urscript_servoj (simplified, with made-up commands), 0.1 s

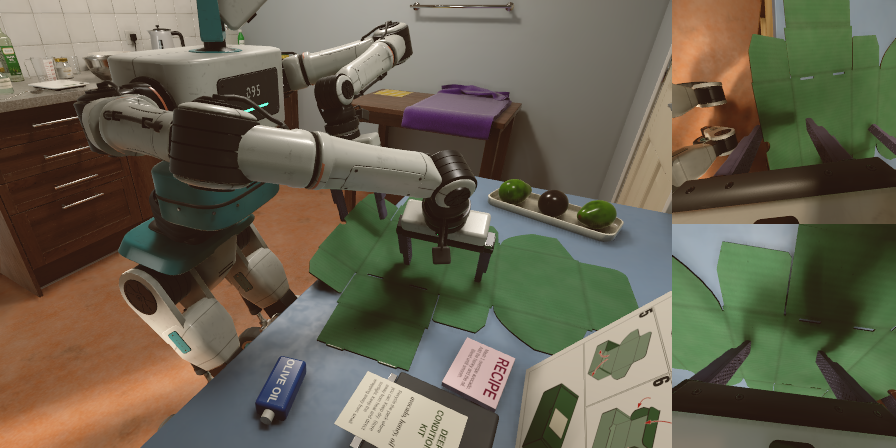R joints 97 25 -110 72 -52 56 -56, 560 -32 19, 1 51 -86, -100 1 0, 121. L joints 108 22 -103 124 -95 79 12, 371 46 53, 27 0 -96, 96 -1 27, 81. Torso joints 258. Base. Camera 610 -674 438, -34 81 -48, 92 39 1
right: servoj([1.6943, 0.4293, -1.9269, 1.2511, -0.9149, 0.9763, -0.9715])
right: rq_move(14)
left: servoj([1.8851, 0.3769, -1.7898, 2.1692, -1.6532, 1.3807, 0.2181])
left: rq_move(95)
set_torso([0.258])
set_base([0.000, 0.000, 0.0000])

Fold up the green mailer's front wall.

right: servoj([1.6731, 0.4197, -1.9381, 1.2463, -0.9268, 0.9613, -0.9801])
left: servoj([1.9156, 0.3964, -1.7496, 2.1054, -1.5916, 1.4053, 0.1301])
left: rq_move(96)
set_base([0.000, 0.000, 0.0003])
